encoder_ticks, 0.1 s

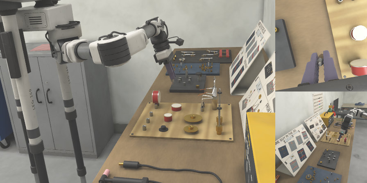R joints 44 96 -83 130 82 -91 -94, 644 134 109, 29 0 -96, 0 -100 0, 11. Torso joints 652. Base. Camera 854 -1147 521, -26 90 -34, 97 25 -8
2548,3140,1107,3525,2984,1016,981,11,652,0,0,2048

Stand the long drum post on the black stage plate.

2438,3153,1089,3459,2980,1017,1025,0,652,0,0,2048
